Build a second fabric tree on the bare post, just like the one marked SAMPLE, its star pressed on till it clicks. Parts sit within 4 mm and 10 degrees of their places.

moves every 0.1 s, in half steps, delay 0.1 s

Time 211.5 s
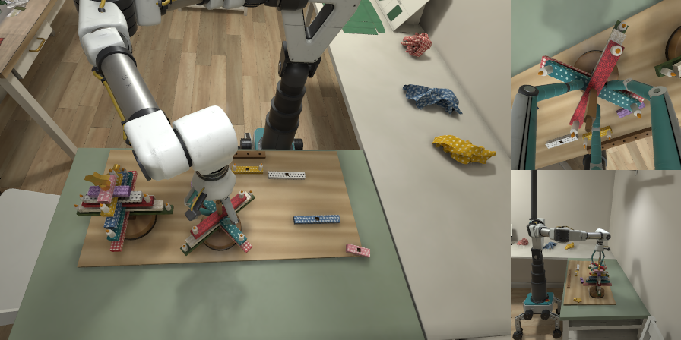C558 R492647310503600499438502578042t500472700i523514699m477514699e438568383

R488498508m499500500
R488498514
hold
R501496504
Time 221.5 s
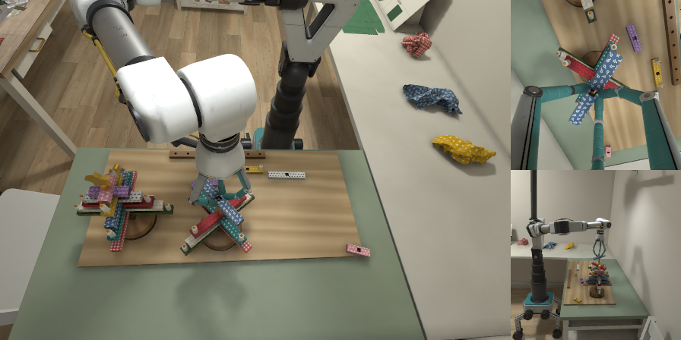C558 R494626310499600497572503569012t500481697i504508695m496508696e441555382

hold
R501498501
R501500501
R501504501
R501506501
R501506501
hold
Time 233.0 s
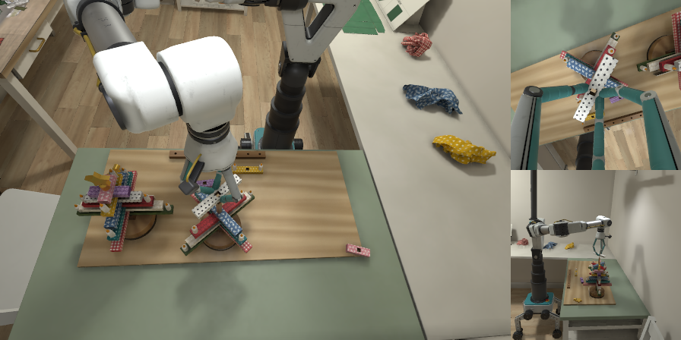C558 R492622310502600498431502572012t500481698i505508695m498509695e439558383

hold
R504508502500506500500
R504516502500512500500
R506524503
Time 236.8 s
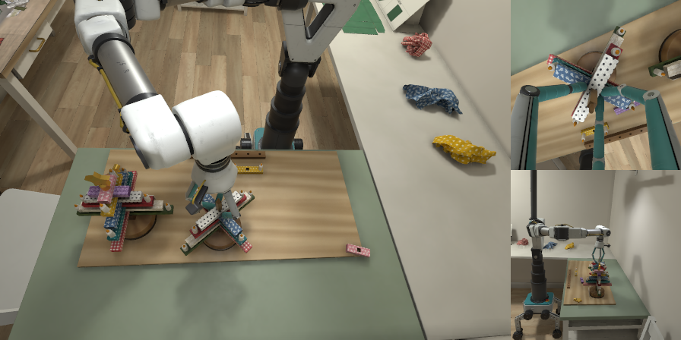C558 R492641310501600498435502576030t500473698i515512697m487513697e438564383

Rt500500501i505501502m494500502
R501486504t500503501i501500501
R503464503t500503500
R501438501
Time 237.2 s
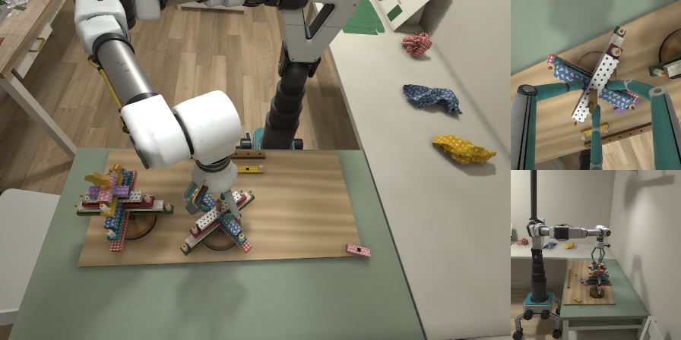C558 R492640310501600498435502576043t500472700i523514699m476514700e438564383

R501412501
R505414512501504499500
R513434529501510499500
R523472555501520499500
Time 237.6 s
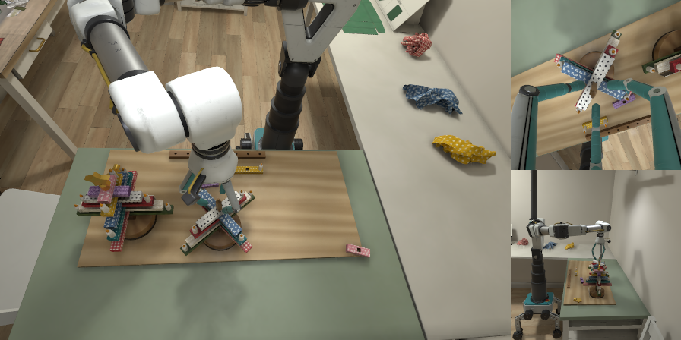C558 R492628311502600498436503577041t500473699i523514699m477514700e438560384

R534508585501532501500e473500530
R545538611501540501500e466510537
R551560630501548501500e463518539
R554578635503550500500e470524533
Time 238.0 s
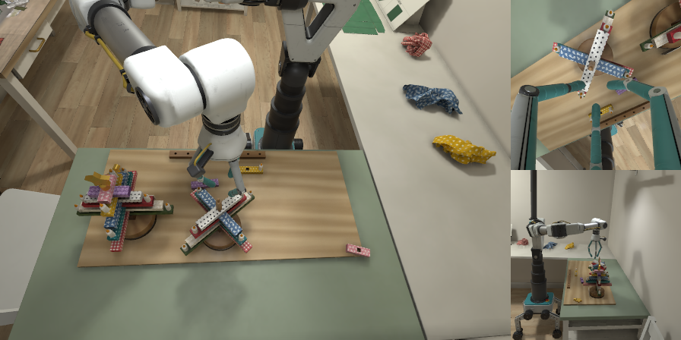C558 R498629324501600498450502587041t500473699i523514699m477514700e433560389

R554590635503550500500e472530528
R551600630503548500500e478534520
R548610621503546500500e487536509
R542618608503540500500e493536501
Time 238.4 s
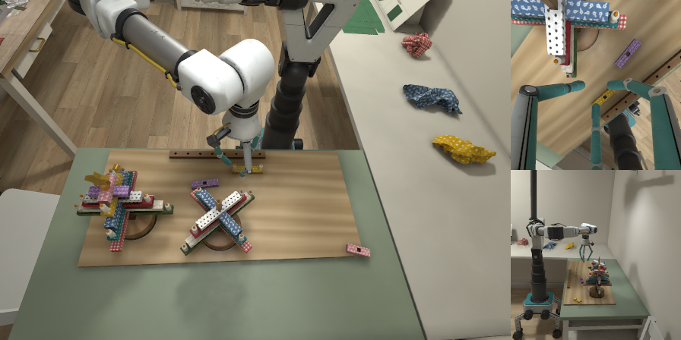C558 R506644345500600498476502597041t500473699i523514699m477514700e430565392

R534620588503532500500
R526610563503524500500
R517590539
R509562522
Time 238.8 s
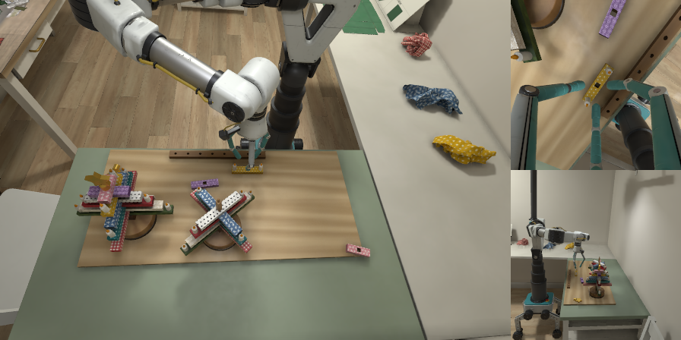C558 R511664359499600500494500600041t500473699i523514699m477514700e431571390

R504534510
hold
hold
hold
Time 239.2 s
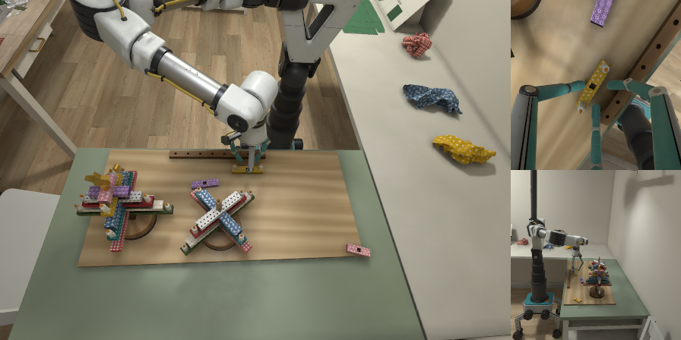C558 R511670361500600500495500600041t500473699i523514699m477514700e431573389

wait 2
R503514500500502500500
R503530500
R504538502
R503534503
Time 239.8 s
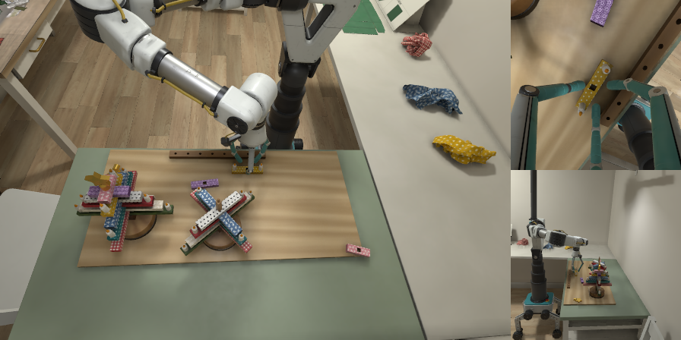C558 R511673360500600500496500600041t500473699i523514699m477514700e432575388

R503522503
hold
hold
hold
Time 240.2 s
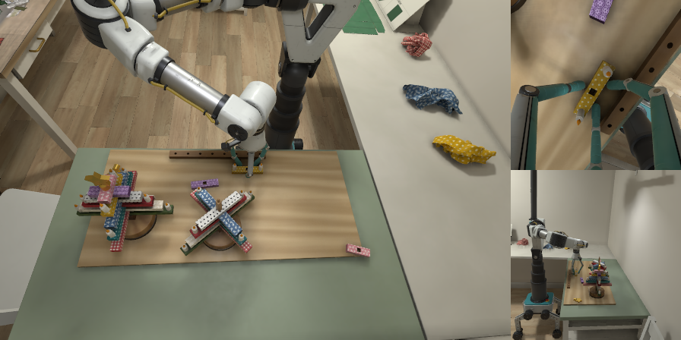C558 R511677361500600500496500600041t500473699i523514699m477514700e432576388

hold
Rt500504500i496497500m505497500
hold
Rt500504500i496497500m505497500
Rt500504500i496497500m505497500
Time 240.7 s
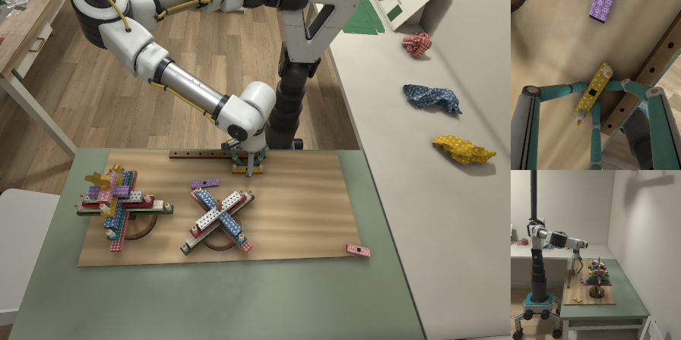C558 R511677361500600500496500600032t500477699i519511699m481511700e432576388

Rt500504500i496498500m505497500
Rt500499500i499500500m505497500
Ri501500500m505496500
Rm501498499
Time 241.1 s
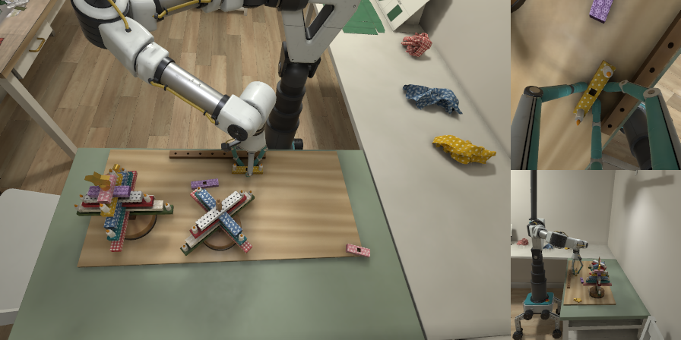C558 R511677361500600500496500600027t500476700i517511700m487509700e432576388

Rt500515496i484490494m514491494
Rt500528491i468482486m528483486
Rt500536485i462477479m537476478
Rt500536484i476478485m531476480
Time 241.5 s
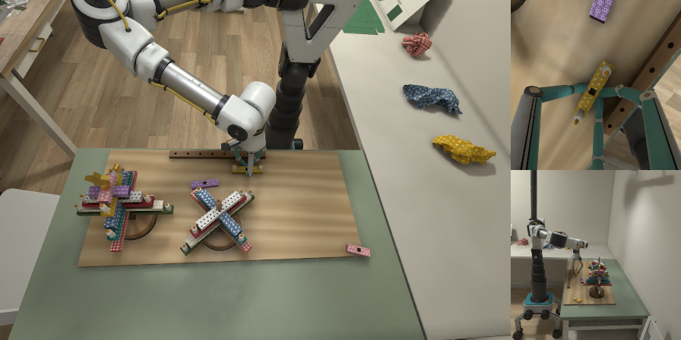C558 R511677361500600500496500600012t500480698i505508696m497508697e432576388

R501486501t500536485i476476485
R501468499t500533487i470477481m529475481
R499438493500504500500i469477481e488474516
R496410484500508500500e488466519
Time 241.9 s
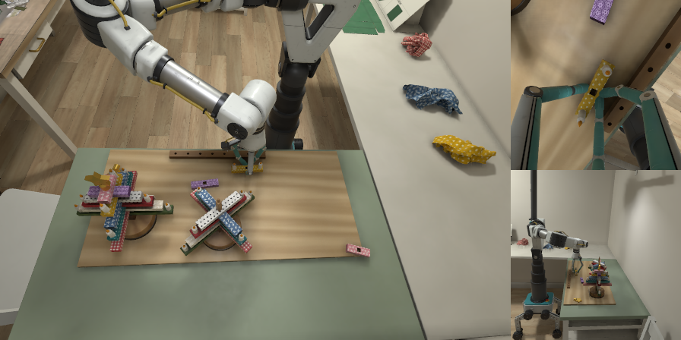C558 R511673360500600500496500600012t500481698i505508696m497508697e432574388

R490386468500516500500e489456521
R484370450499526501500
R476364430499536501500m529474480
R471366415499542501500
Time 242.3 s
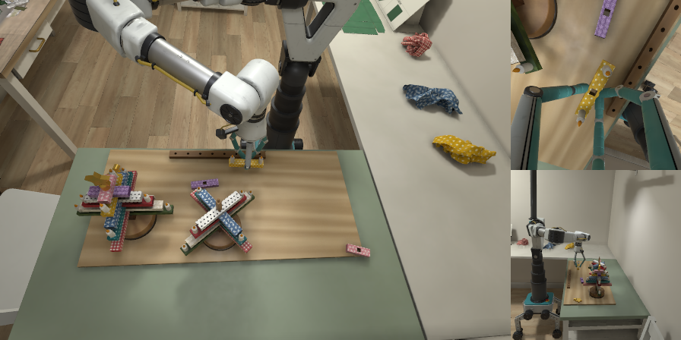C558 R509654353500600500509500600012t500481698i505508696m497508696e430567391

R467374402499548501500
R465380394499552501500e519456488
R464388387499556501500t500532488m529473480
R461396381499560501500
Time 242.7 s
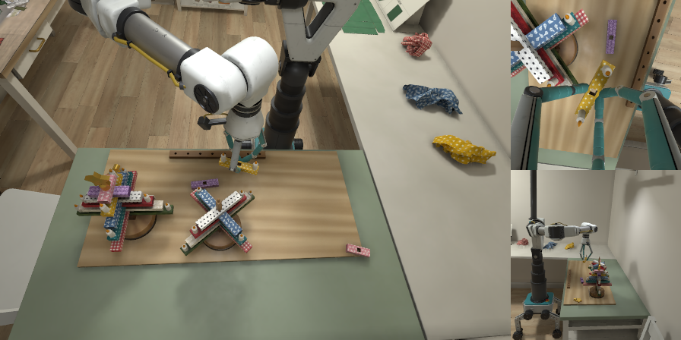C558 R503634336499600500536501593012t500481698i505508696m497508696e433560390

R461410381497560503500
R461428386496558501500
R466452401496550501500m531476480
R474480424496538501500
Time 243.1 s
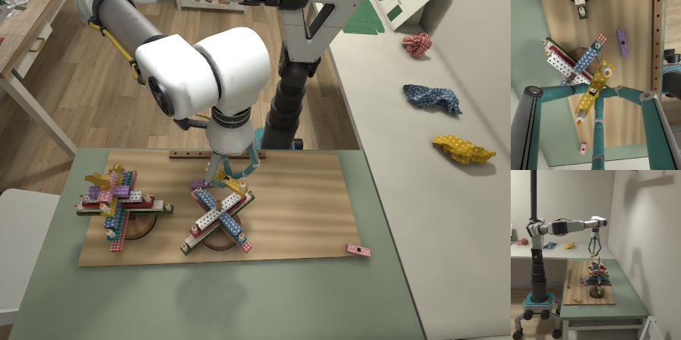C558 R496622316499600499564501576012t500481698i505508696m497508696e439555384

R484498453499524501500
R493504477499512501500
hold
hold
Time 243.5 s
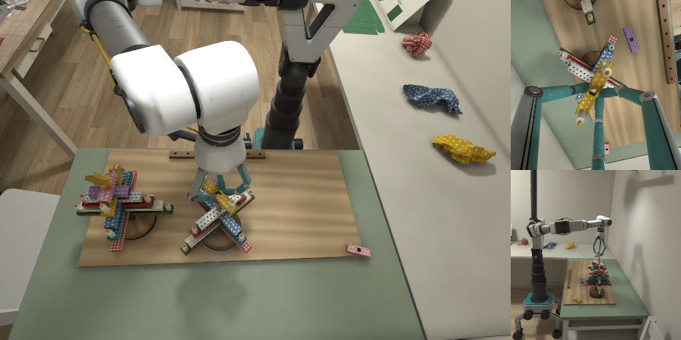C558 R494622310498600499572502569012t500481698i505508696m497508696e441555382

hold
R504508502499504501500
R504516499500508503500
R504524499501508501500
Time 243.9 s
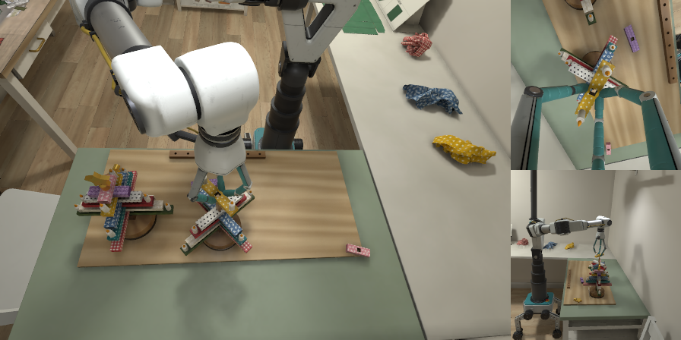C558 R494623310498600498573503568012t500481698i505508696m497508696e442556381

R503524500
R503516503500502500500
hold
hold
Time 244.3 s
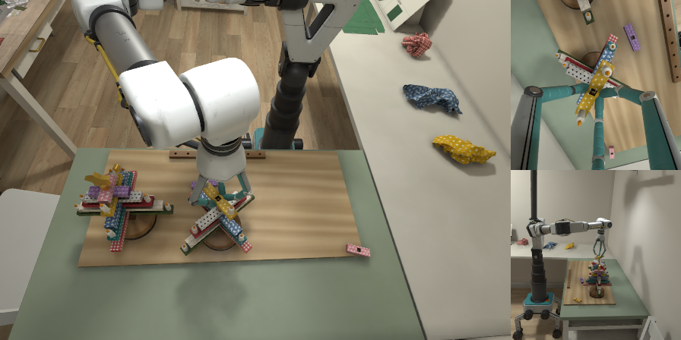C558 R494626310497600499575503566012t500481698i505508696m497508696e442557381

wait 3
R501498501
R503500500
R503504500
R503506500
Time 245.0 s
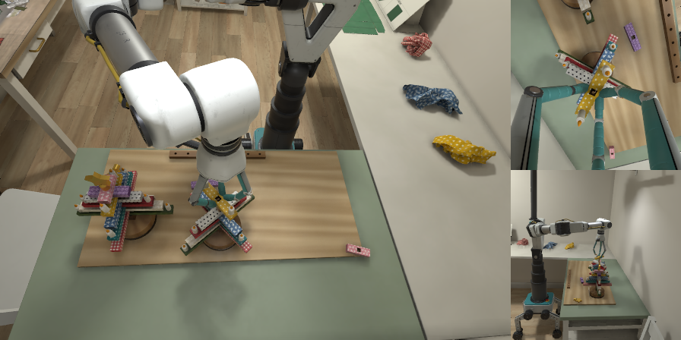C558 R494627309497600499575503566012t500481698i505508696m497508696e442557381

R503506503
hold
hold
hold
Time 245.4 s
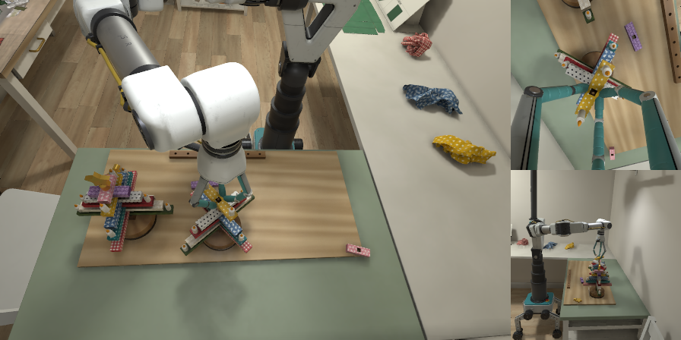C558 R494628309497600499575503566012t500481698i505508696m497508696e442558381

hold
R501510501e499500501
R501524501
R501536501
R503542503
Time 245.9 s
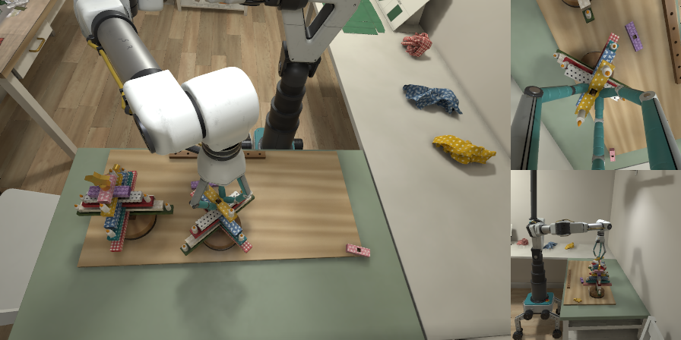C558 R494631309497600499575503566012t500481698i505508696m497508696e442558381

R503536503
R503526503
R503514503
hold
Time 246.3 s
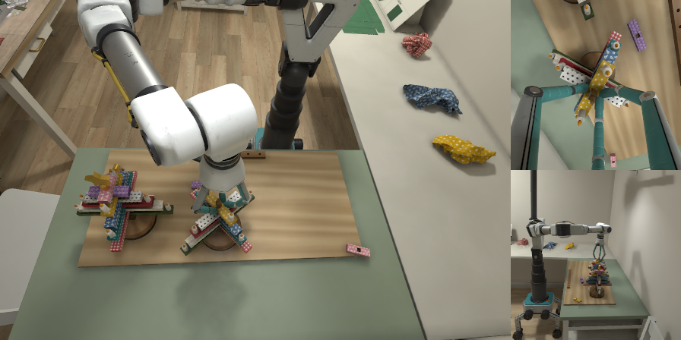C558 R494637309497600499575503566012t500481698i505508696m497508696e441560380

hold
hold
hold
Rt500517495i484488493m516487492
Rt500499500i500500501m500500501
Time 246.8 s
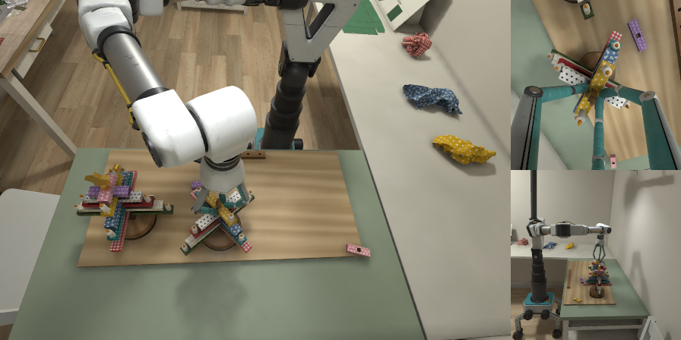C558 R494637309497600499575503566012t500481698i505508696m497508697e441560380

Ri501500500m499500500
Rt500499499i501500499m499500499
R501498501t500500499i501500499m499500499
Rt500499500i502501500m498501500
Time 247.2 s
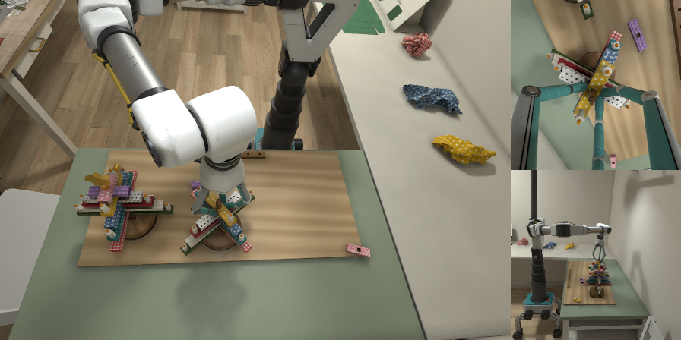C558 R494637309497600499575503566018t500477698i507510696m495510697e441560380

Rt500492501i513505502m486505501
Rt500490502i517505503m480505502
Rt500494501i512503502m486503502
Rt500501500i505500501m495500501
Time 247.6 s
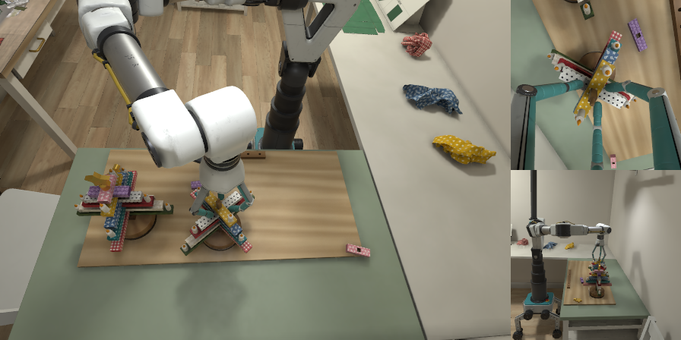C558 R494637309497600499575503566044t500468700i522514699m477515699e441560380

R503486503t500504500
R503466503t500504500m500499500
R503438503
R501414504500498500500
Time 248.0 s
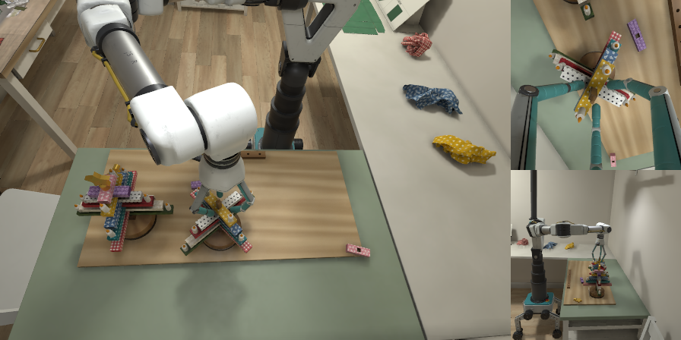C558 R494633309498600499575503566042t500473699i524514699m477514699e441559381

R496408520500486500500
R485420546501466499500
R474448578503442500500
R463480605503420500500e433508575
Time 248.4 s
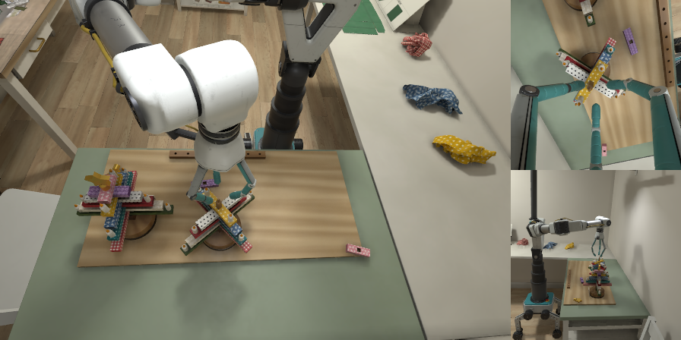C558 R492620315498600499564502577042t500473699i524514699m477514699e438555385

R458518617503408500500
R458556623504404499500
R461590614504410499500
R467616600504420499500
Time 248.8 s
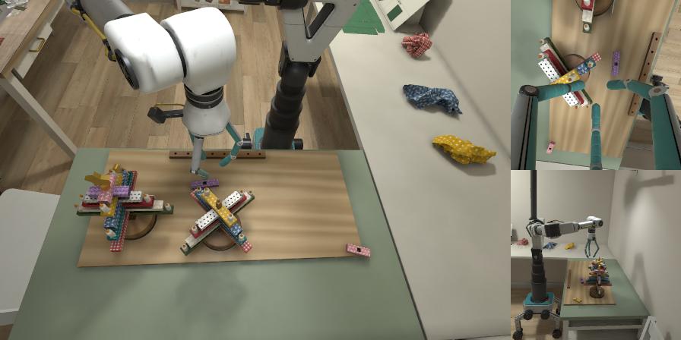C558 R485627334499600499517501598042t500473699i524514699m477514699e426561399

R474636581501436499500
R483648562501452499500
R488650543501468499500e479546533
R495642527501480499500e491534514
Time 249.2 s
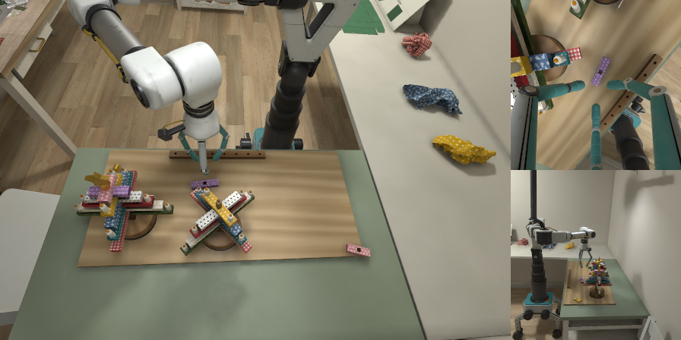C558 R481650345500600500486500599042t500473699i524514699m477514699e420570408

R498622515
R500594508
R501562504
R500532503
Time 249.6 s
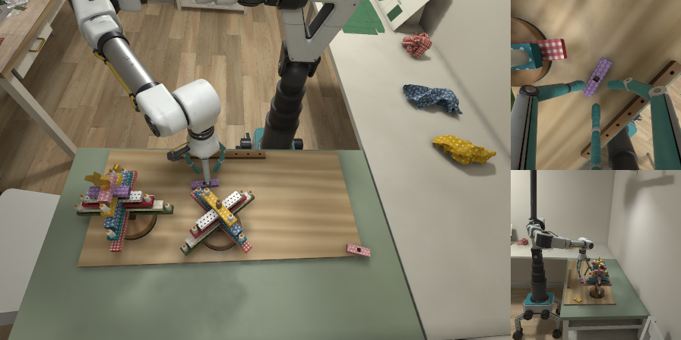C558 R481668347500600501482499598042t500473699i524514699m477514699e420574407

R503512503
hold
hold
hold
R501514501
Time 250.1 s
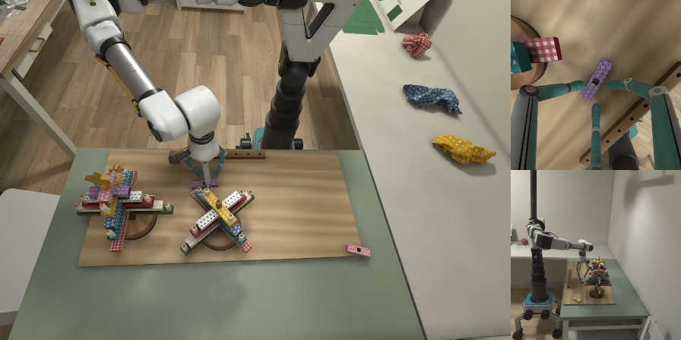C558 R481670347500600500482500598042t500473699i524514699m477514699e420575407

R501528501
R501538501
R501534501
hold
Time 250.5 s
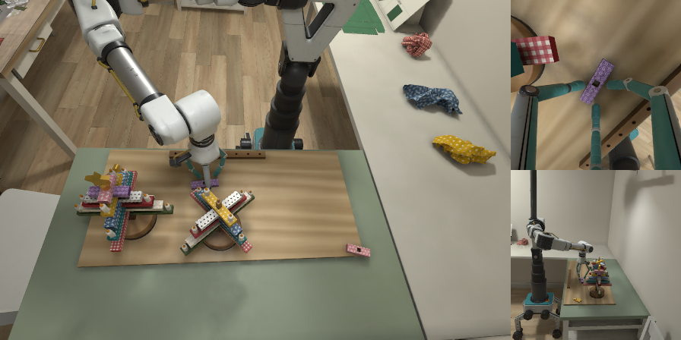C558 R481675347500600501482500598042t500473699i524514699m477514699e420576406

R503508503
R503502503
hold
hold
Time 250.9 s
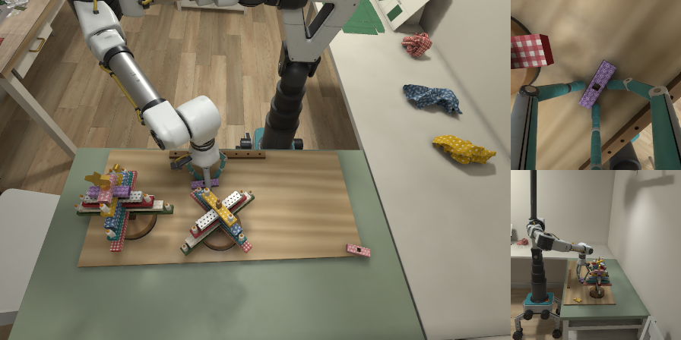C558 R481677346500600500482500598042t500473699i524514699m477514699e421577406

hold
Rt500505500i496498500m504498500
hold
Rt500505500i496498500m503498500
Rt500505500i496498500m503498500
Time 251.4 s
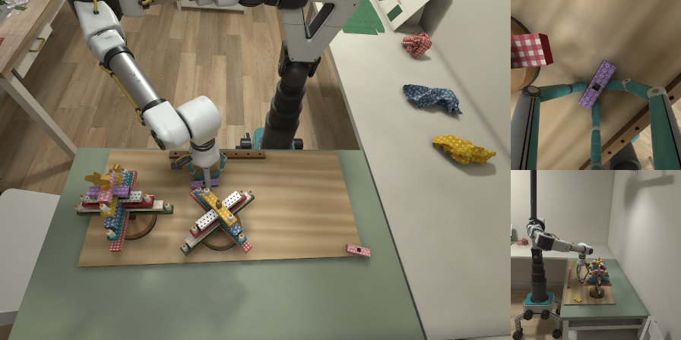C558 R481677347500600500482500598033t500477699i520512699m480512699e421577406

Rt500505500i496498500m503498500
Rt500499500i501500500m504497500
Rm504497500
Rm500499500
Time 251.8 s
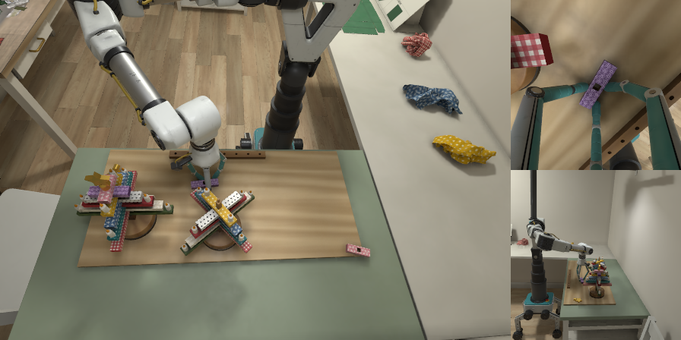C558 R481677347500600500482500598030t500478700i518512699m483511700e421577406

Rt500516495i484490495m512492495
Rt500528490i468481486m528483486
Rt500536485i461476479m539475478
Rt500536485i477477486m526476484
